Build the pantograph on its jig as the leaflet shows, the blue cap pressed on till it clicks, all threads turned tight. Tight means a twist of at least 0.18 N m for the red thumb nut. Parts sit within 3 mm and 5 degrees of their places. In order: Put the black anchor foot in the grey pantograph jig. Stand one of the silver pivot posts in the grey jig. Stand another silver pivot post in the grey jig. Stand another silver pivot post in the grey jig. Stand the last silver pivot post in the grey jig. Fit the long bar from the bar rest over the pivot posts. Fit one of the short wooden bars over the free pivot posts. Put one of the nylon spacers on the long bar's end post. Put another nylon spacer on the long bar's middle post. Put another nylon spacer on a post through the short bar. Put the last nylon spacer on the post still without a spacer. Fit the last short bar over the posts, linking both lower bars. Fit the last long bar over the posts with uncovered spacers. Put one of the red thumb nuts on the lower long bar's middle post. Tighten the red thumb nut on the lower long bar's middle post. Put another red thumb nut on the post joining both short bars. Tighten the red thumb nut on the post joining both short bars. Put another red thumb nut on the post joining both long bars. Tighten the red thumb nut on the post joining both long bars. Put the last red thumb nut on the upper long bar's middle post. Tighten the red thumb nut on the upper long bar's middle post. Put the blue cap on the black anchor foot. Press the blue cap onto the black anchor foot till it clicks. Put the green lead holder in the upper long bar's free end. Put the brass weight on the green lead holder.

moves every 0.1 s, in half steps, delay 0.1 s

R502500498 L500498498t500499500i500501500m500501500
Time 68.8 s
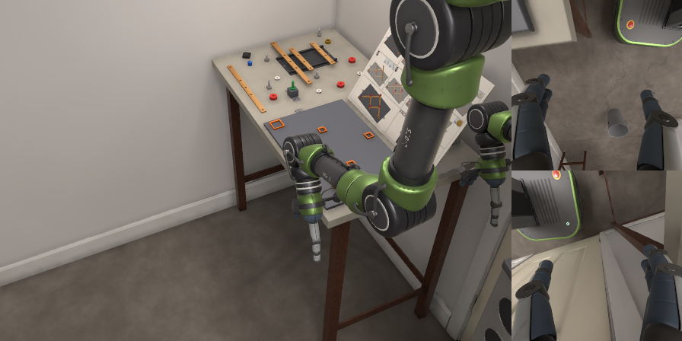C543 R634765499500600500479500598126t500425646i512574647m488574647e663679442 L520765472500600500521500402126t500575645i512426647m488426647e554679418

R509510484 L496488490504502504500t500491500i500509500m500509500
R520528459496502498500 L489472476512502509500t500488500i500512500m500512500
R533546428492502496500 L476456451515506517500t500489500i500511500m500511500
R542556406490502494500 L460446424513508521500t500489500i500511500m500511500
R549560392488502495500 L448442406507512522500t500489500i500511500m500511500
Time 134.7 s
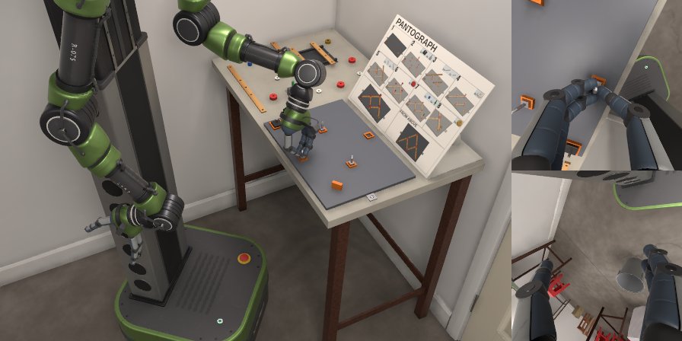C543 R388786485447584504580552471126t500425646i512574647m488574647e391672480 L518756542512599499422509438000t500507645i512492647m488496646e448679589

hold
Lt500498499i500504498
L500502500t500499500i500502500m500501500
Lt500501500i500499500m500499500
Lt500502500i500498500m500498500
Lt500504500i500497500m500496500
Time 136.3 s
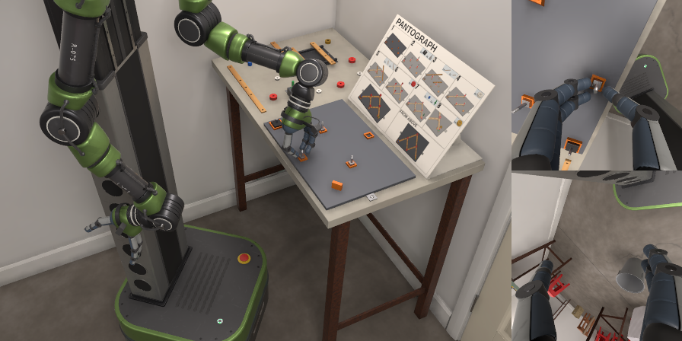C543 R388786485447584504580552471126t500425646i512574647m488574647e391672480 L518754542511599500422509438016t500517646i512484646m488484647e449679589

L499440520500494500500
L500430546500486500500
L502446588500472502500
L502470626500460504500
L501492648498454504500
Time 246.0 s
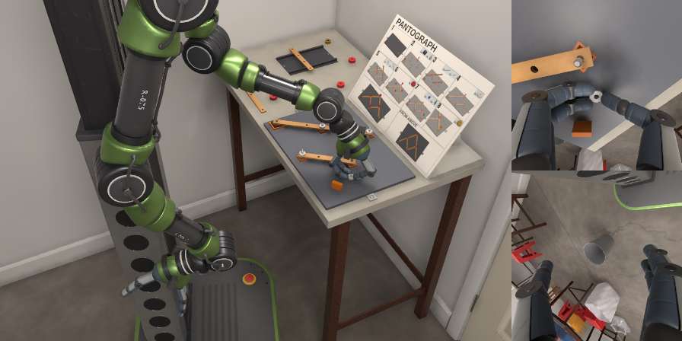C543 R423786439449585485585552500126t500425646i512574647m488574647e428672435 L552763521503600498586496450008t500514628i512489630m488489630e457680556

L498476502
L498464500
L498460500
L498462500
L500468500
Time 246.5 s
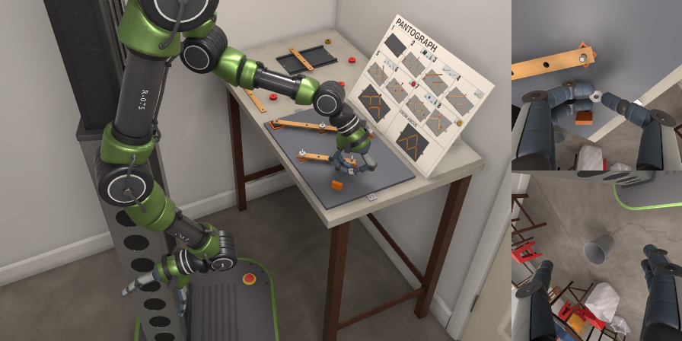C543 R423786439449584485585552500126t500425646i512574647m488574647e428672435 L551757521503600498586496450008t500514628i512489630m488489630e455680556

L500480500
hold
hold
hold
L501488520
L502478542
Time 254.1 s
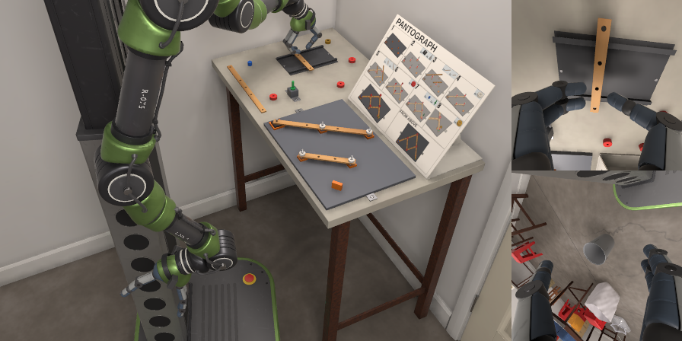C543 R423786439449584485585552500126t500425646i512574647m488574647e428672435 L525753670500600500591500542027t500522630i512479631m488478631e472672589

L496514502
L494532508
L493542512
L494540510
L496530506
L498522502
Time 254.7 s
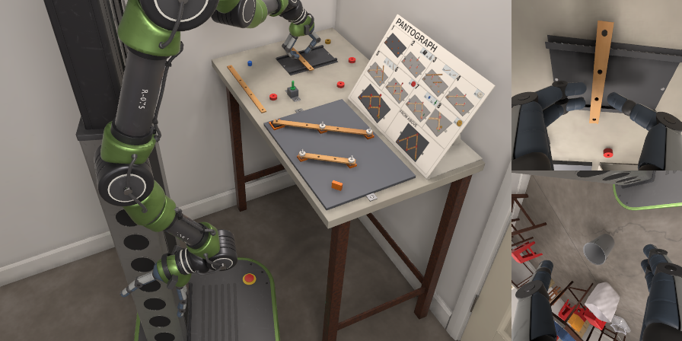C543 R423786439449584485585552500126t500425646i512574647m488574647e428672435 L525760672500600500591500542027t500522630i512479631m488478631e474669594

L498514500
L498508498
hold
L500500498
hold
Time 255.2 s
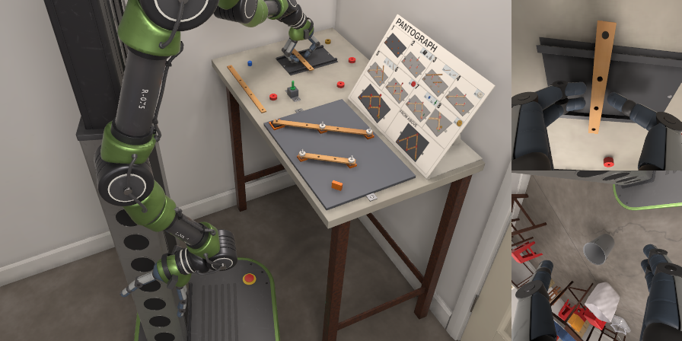C543 R423786439449584485585552500126t500425646i512574647m488574647e428672435 L524763673500600500591500542027t500522630i512479631m488478631e474669596

Lt500495500i500505500m500505500
hold
Lt500495500i500505500m500505500
Lt500495500i500505500m500505500
Lt500495500i500505500m500505500
Lt500495500i500505500m500505500
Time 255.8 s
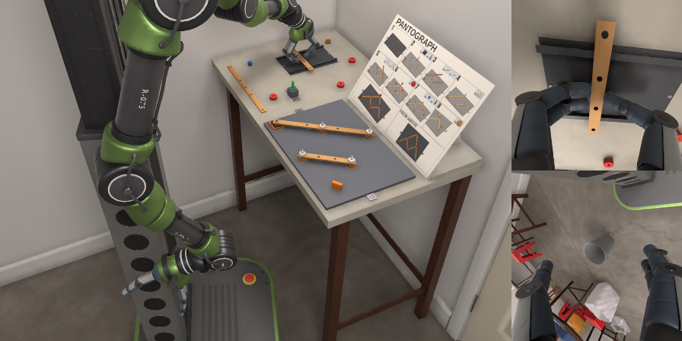C543 R423786439449584485585552500126t500425646i512574647m488574647e428672435 L525763673500600500591500542014t500516630i512485631m488484631e474669596

Lt500500499i500501500m500502500
Lt500498499i500501499m500501499
Lt500498498i500502498m500502498
hold
L498498498t500497499
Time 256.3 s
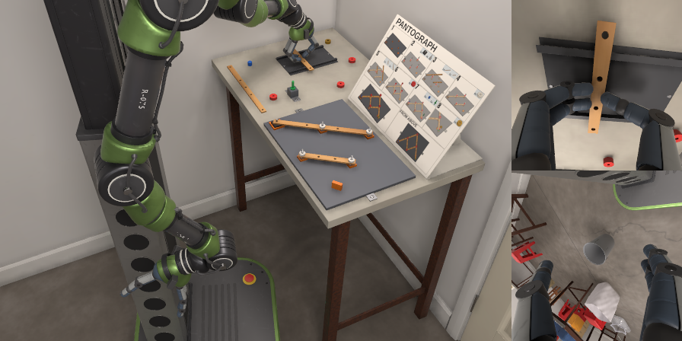C543 R423786439449584485585552500126t500425646i512574647m488574647e428672435 L525763673500600500591500542009t500513628i512487630m488487630e474669596

L498494498t500497499i500503499m500502499
L498486498m500503499
L500476500t500496498
L500466500t500495498i500504499
L500460498
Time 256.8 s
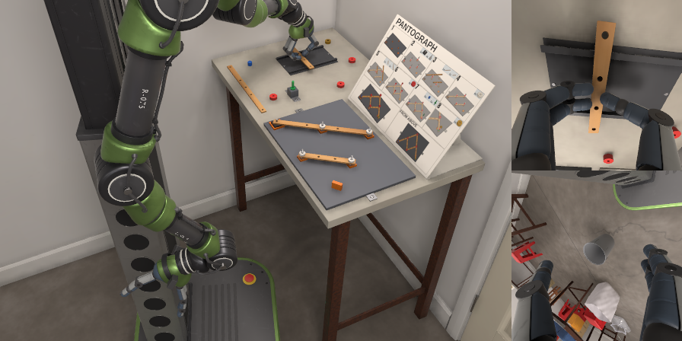C543 R423786439449584485585552500126t500425646i512574647m488574647e428672435 L524760673500600500591500542008t500513629i512487630m488487630e474669595

L500460498i500504498m500504498
L498464498t500495497
L498472498
hold
hold
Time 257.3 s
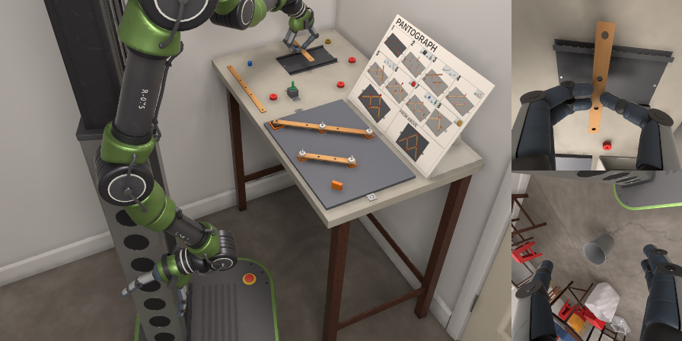C543 R423786439449584485585552500126t500425646i512574647m488574647e428672435 L524753673500600500591500542008t500513629i512487630m488487630e472671591

hold
hold
L501480480500504500500
L502464456500510500500
L502466416500520500500
L503480384500526500500
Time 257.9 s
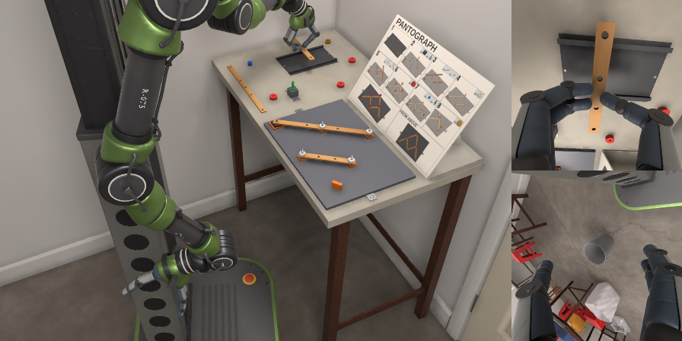C543 R423786439449584485585552500126t500425646i512574647m488574647e428672435 L525748666500600500593500537008t500513629i512487630m488487630e470674585

L502492362500530500500
L503496356500532500500
L503498356500534500500
L503500356498534500500
L501500358498532500500
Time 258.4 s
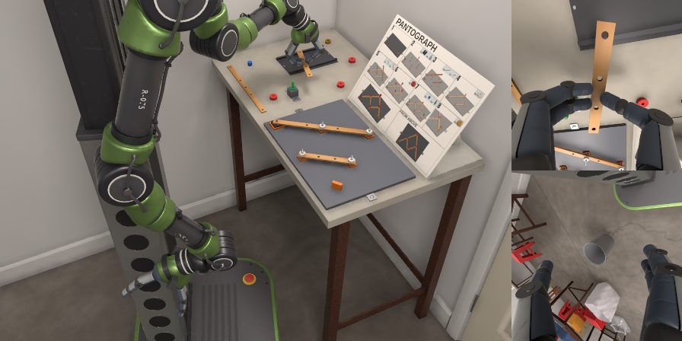C543 R423786439449584485585552500126t500425646i512574647m488574647e428672435 L525747635500600501599500513008t500513629i512487630m488487630e459679562

L501500358498532500500
L503500356500532498500
L503500356498532498500
L503500356498532500500
L503500358498532500500
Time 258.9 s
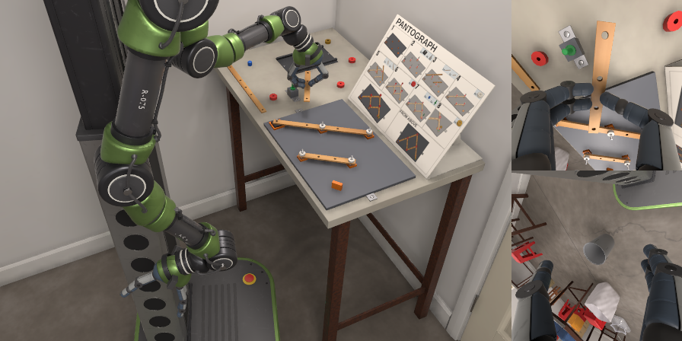C543 R423786439449584485585552500126t500425646i512574647m488574647e428672435 L526747606500600501600500490008t500513629i512487630m488487630e448679549

L503500358498534500500
L503500358498534498500
L503502358498532498500
L504502362498532498500
L504506376498528500500
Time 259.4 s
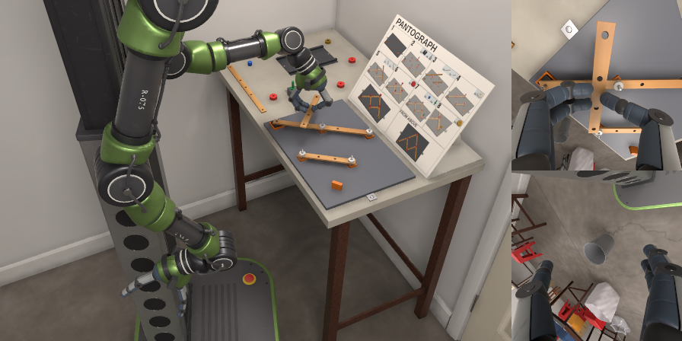C543 R423786439449585485585552500126t500425646i512574647m488574647e428672435 L526748571500600501593500463008t500513629i512487630m488487630e431676547

L503512396498524500500
L503520434
L503524470
L502518494
hold
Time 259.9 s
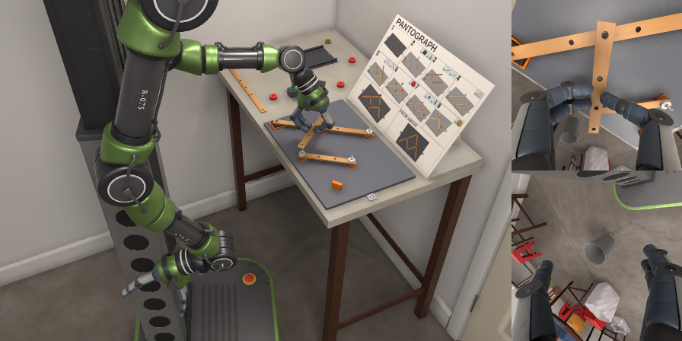C543 R423786439449585485585552500126t500425646i512574647m488574647e428672435 L527751557500600500588500453008t500513629i512487630m488487630e428675552

hold
hold
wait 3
L502500500500502500500
hold
hold
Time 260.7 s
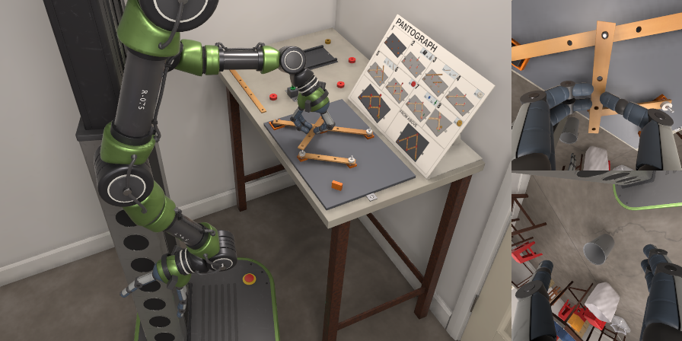C543 R423786439449585485585552500126t500425646i512574647m488574647e428672435 L527752557500600500588500453008t500513629i512487630m488487630e429676552

hold
L498504502500498498500
L498508502
L498512502
L500512502t500494496m500503499
L500514500
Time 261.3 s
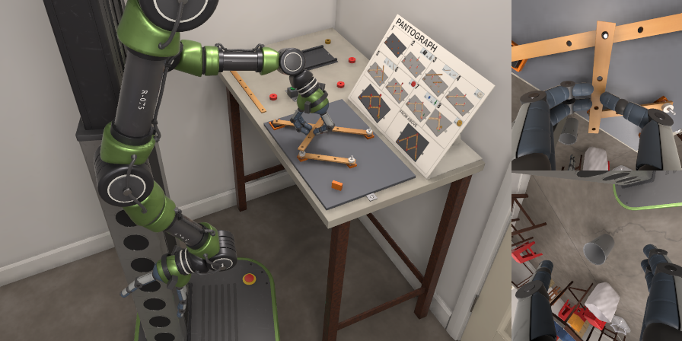C543 R423786439449585485585552500126t500425646i512574647m488574647e428672435 L527753557501600500588499453008t500513629i512487630m488487630e429676552

L500516500
L500516500
L500514500
hold
L500508498
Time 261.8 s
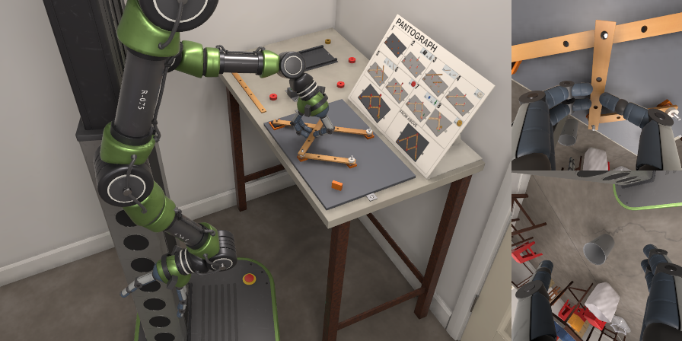C543 R423786439449585485585552500126t500425646i512574647m488574647e428672435 L527756557501600500588499453008t500512628i512486630m488486631e429676552

L500508500
L500510502
Lt500496498m500505498
L498512500
hold
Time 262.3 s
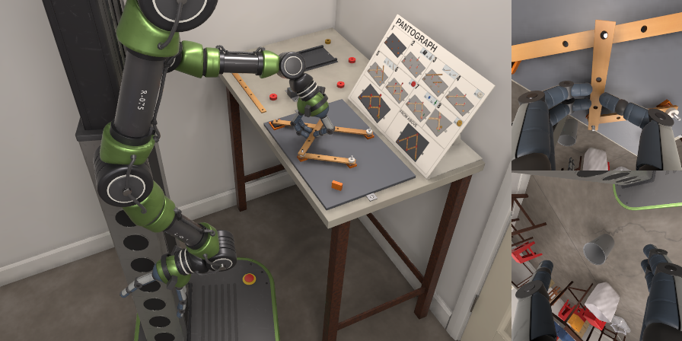C543 R423786439449585485586552500126t500425646i512574647m488574647e428672435 L527756557502600500588499453008t500512627i512486630m488486631e429676552

hold
hold
L498512500
hold
hold
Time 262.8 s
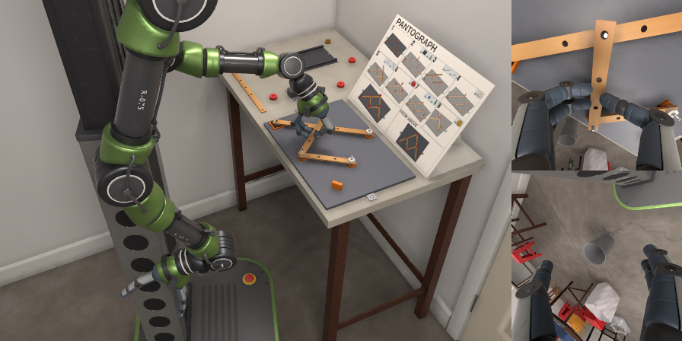C543 R423786439449585485586552500126t500425646i512574647m488574647e428672435 L527756557502600500588499453009t500512627i512486629m488486631e429676552

hold
hold
hold
Lt500496499i500505500m500506497
hold
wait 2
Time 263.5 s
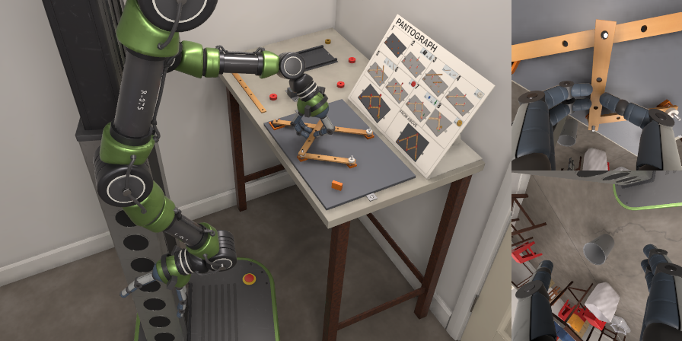C543 R423786439449585485585552500126t500425646i512574647m488574647e428672435 L527756557502600500588499453008t500513628i512487630m488487631e429676552

hold
hold
L500498502
L500490502
L502486502500502500500
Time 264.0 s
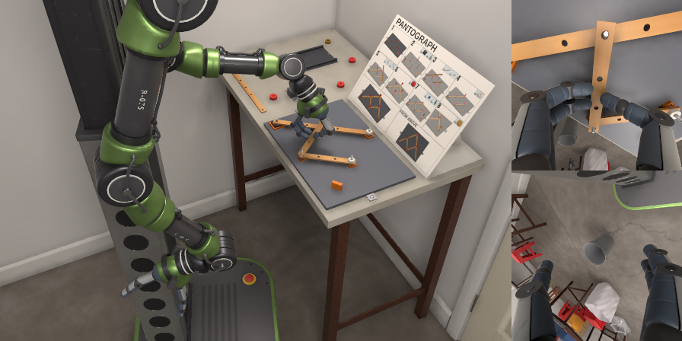C543 R423786439449585485585552500126t500425646i512574647m488574647e428672435 L527757557501600500588499453008t500513629i512487631m488487630e429676552

L502486502
L500492500500502500500
hold
L500498500
hold
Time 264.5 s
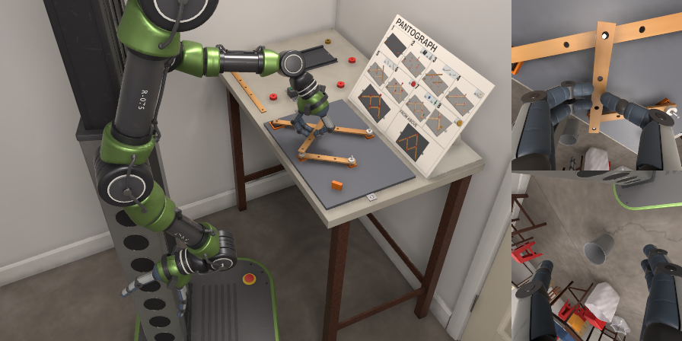C543 R423786439449585485585552500126t500425646i512574647m488574647e428672435 L527755557501600500588499452008t500513629i512488631m488488630e429676552

hold
L500504500
L500506500
L498510500
L498510500
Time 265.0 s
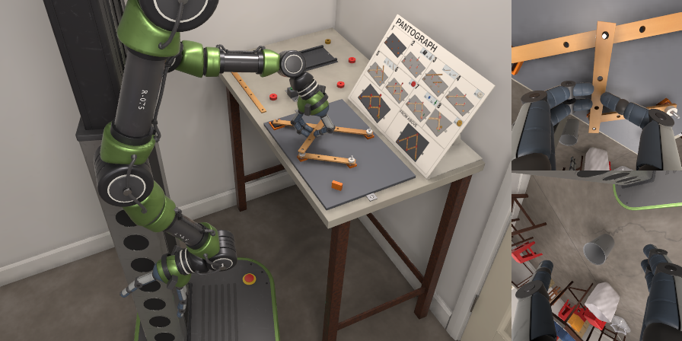C543 R423786439449585485585552500126t500425646i512574647m488574647e428672435 L527755557501600500588499452008t500513629i512488631m488488630e429676552

L498510500
L500506498
L502502500
hold
L500502502
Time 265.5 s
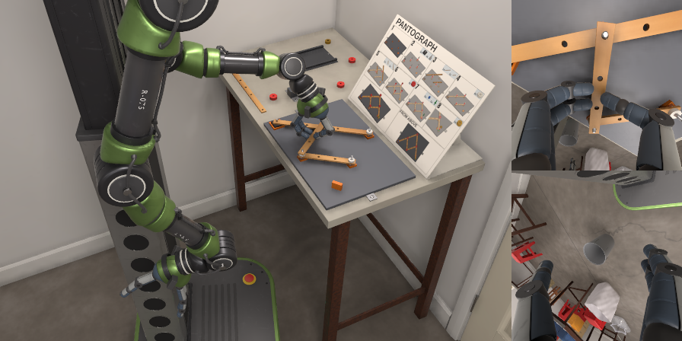C543 R423786439449585485585552500126t500425646i512574647m488574647e428672435 L527757557501600500588499452008t500513629i512488631m488488630e430676552

L498504500
hold
hold
L500502500
hold
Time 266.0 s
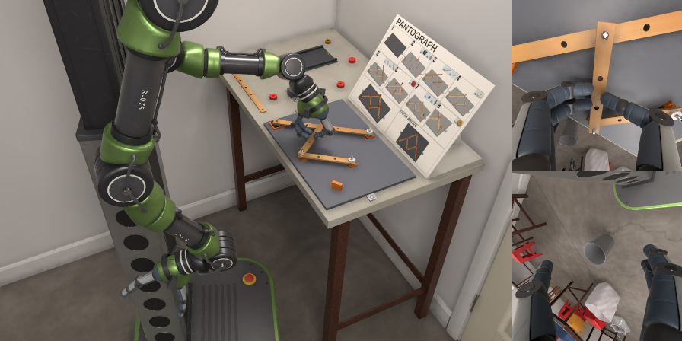C543 R423786439449585485585552500126t500425646i512574647m488574647e428672435 L527757557501600500588499452008t500513629i512488631m488488630e430676552

hold
Lt500494497i500504497m500504498
Lt500497499i500502499m500502499
Lt500501500i500501500m500501500
Lt500502500i500499500m500498500
Lt500503500i500497500m500497500
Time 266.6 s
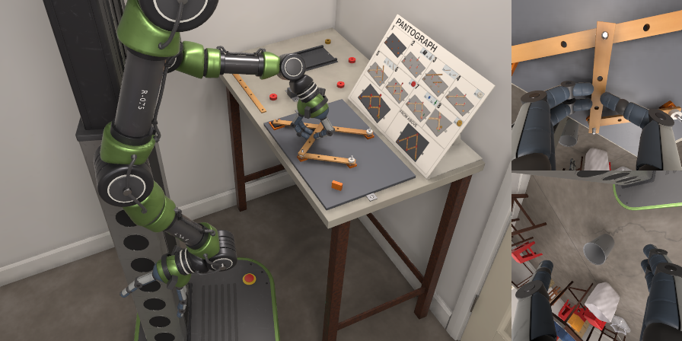C543 R423786439449585485585552500126t500425646i512574647m488574647e428672435 L527757557501600500588499452008t500513629i512488631m488488630e430676552

Lt500505500i500495500m500495500
Lt500509501i500491500m500492500
Lm500493500
hold
hold
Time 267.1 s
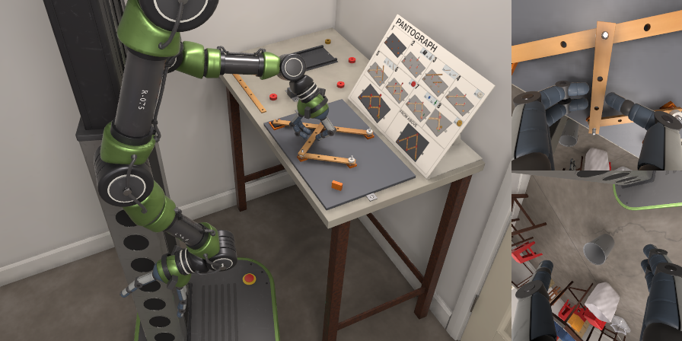C543 R423786439449585485585552500126t500425646i512574647m488574647e428672435 L527757557501600500588499452025t500522629i512480631m488480630e430676552

hold
L500498500
L500492500
L500486500
L498478500
L499470514500496500500
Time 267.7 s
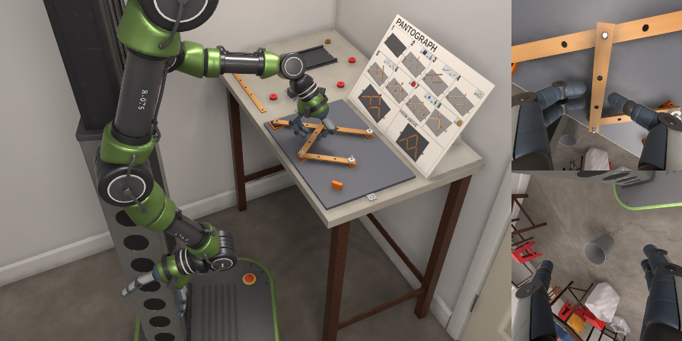C543 R423786439449585485585552500126t500425646i512574647m488574647e428672435 L527756557501600500588499452028t500523629i512478631m488478630e430676552

L496458540500488500500
L496460578500478500500
L491474615500468500500t500499500
L488490637500462502500
L485498647500460502500
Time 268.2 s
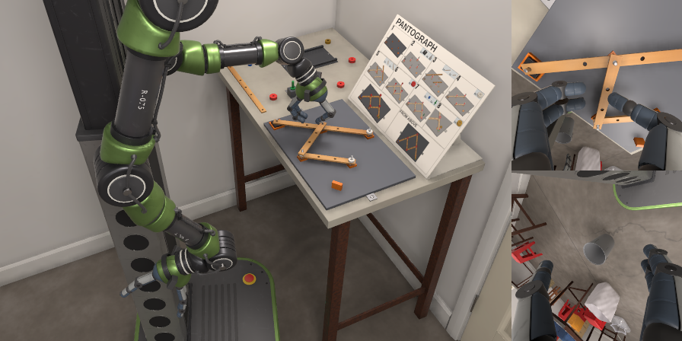C543 R423786439449585485585552500126t500425646i512574647m488574647e428672435 L526749569501600500593499463027t500523629i512478631m488478630e430676547

L473500647500458502500
L457500644502456502500
L434500633502454502500
L414500620502454502500
L393500603502454502500
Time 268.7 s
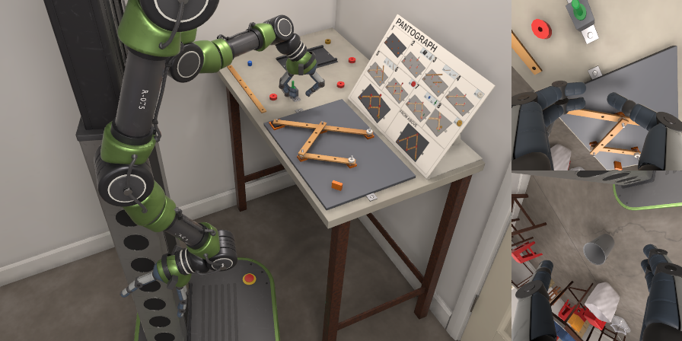C543 R423786439449584485585552500126t500425646i512574647m488574647e428672435 L517749603501600499600499498027t500522629i512478631m488478630e443677541

L378500586502456502500
L369502572502456502500
L365502564502458502500
L376510556502462502500
L402522545502470502500
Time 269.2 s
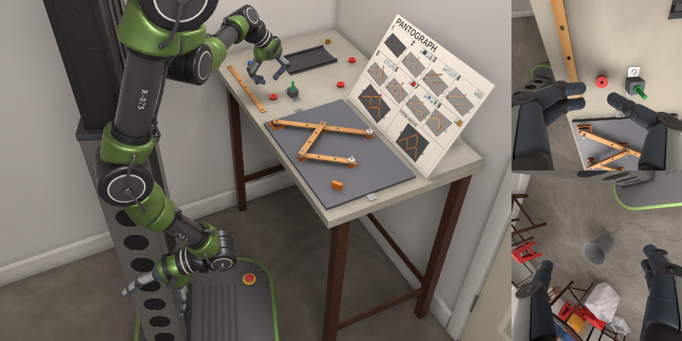C543 R423786439449585485585552500126t500425646i512574647m488574647e428672435 L490749622501600500595499531027t500522629i512478631m488478630e450677535

L435528529500480504500
L467520516
hold
hold
hold
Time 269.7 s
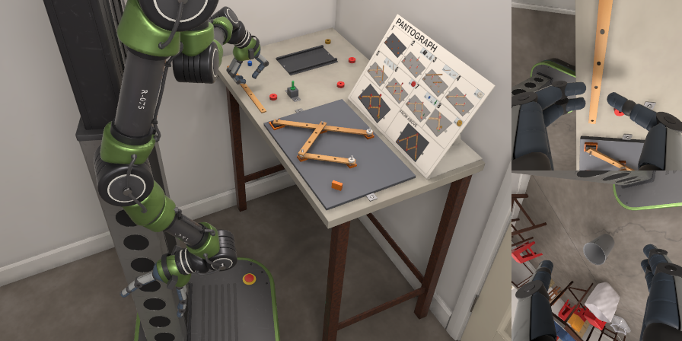C543 R423786439449585485585552500126t500425646i512574647m488574647e428672435 L479753627500600500591500542027t500522629i512478631m488478630e453677536

L496520504
L494542508502502500500
L493554512
L494552510
L496540508
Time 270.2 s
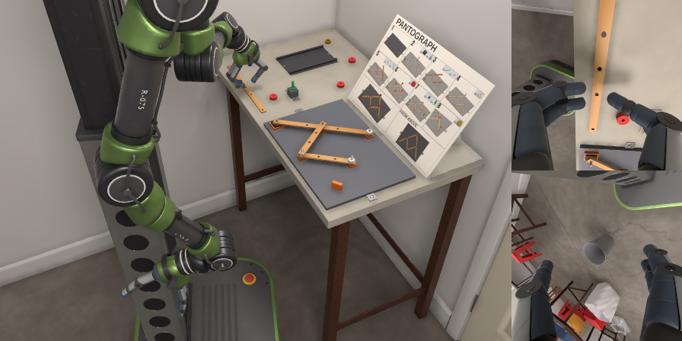C543 R423786439449585485585552500126t500425646i512574647m488574647e428672435 L478759628500600500591500542027t500522629i512478631m488478630e453678540

L498530502
L500520500
L500512500
L500506500
hold
